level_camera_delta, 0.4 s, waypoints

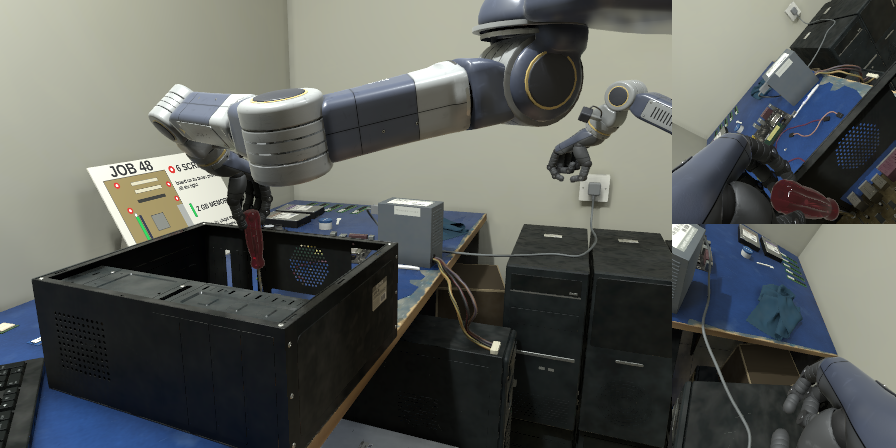R 563 218 1285, 0 100 0, -54 0 84, 8, tips 18 31 106, 18 63 108, 7 43 74, -10 40 66, -22 39 60. L -160 214 931, -2 98 17, -59 13 -80, 22, tips 17 -29 124, 24 -68 125, 4 -64 125, -13 -62 121, -28 -65 109. Base. Camera 411, 0 24 97, 100 2 0

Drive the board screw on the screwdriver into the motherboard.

R500500500500500500501t500500500i499500500m499500500r500500499l500500500 L501498497496416490484t505463482i496525490m500507497r500500500l500499500 B500500500
